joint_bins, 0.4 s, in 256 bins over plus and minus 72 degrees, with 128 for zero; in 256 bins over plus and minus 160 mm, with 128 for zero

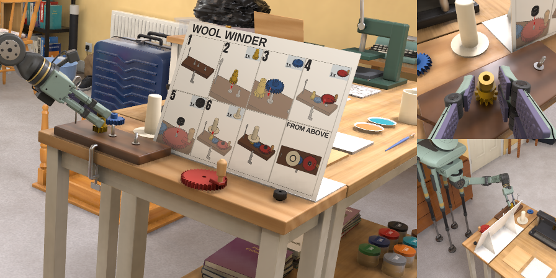R joints -81 63 59 117 96 74 8, 753 119 67, 68 -46 -58, -56 -83 0, 31. Torso joints 583. Base. Camera -335 -820 467, 82 48 -29, 53 -84 10

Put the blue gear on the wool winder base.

135 148 119 119 123 136 108 139 128 128 128 128
